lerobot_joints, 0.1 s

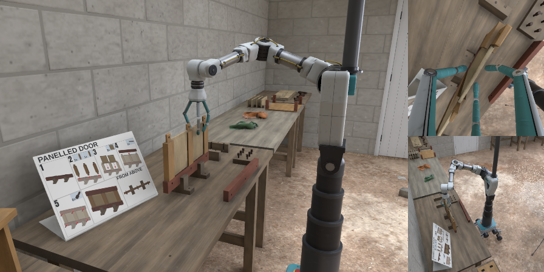R joints 113 18 -112 93 109 -75 -112, 604 -16 1055, 2 -2 -100, -100 -1 -2, 51, tips 0 -32 200, 27 16 199, -27 16 200. Torso joints 410. Base. Camera -28 1254 1439, 41 -87 -28, -91 -42 0
{"j1.pos": 112.8, "j2.pos": 18.2, "j3.pos": -112.4, "j4.pos": 93.3, "j5.pos": 109.3, "j6.pos": -75.3, "j7.pos": -112.3, "grip.pos": 29, "thumb_x.pos": 0.0, "thumb_y.pos": -32.0, "thumb_z.pos": 199.6, "index_x.pos": 27.4, "index_y.pos": 16.2, "index_z.pos": 199.4, "middle_x.pos": -27.1, "middle_y.pos": 15.8, "middle_z.pos": 199.8, "t1.pos": 410.2, "forward.pos": 0.0, "left.pos": 0.0, "turn_left.pos": 0.0}

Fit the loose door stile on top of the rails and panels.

{"j1.pos": 115.5, "j2.pos": 18.2, "j3.pos": -110.9, "j4.pos": 92.4, "j5.pos": 112.0, "j6.pos": -78.1, "j7.pos": -113.3, "grip.pos": 30, "thumb_x.pos": 0.0, "thumb_y.pos": -33.4, "thumb_z.pos": 199.6, "index_x.pos": 28.8, "index_y.pos": 17.2, "index_z.pos": 199.4, "middle_x.pos": -28.7, "middle_y.pos": 16.4, "middle_z.pos": 199.7, "t1.pos": 409.7, "forward.pos": 0.0, "left.pos": 0.1, "turn_left.pos": 0.0}
